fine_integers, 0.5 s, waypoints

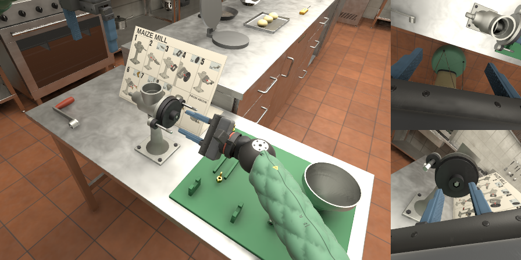R 689 -199 188, 9 100 -1, 61 -5 79, 44. L 641 37 378, 0 0 -100, 0 -100 0, 110. Base. Camera 268 -444 620, 65 33 -69, 49 -87 4
68905,-19911,18780,-7347,-18521,-18852,4375,64085,3686,37776,-31392,-5,25,11000,0,0,0

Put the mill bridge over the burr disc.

67069,-31632,14057,-13477,-21024,-13760,4375,64069,3747,37800,-31400,-3,12,11000,1,-2,1
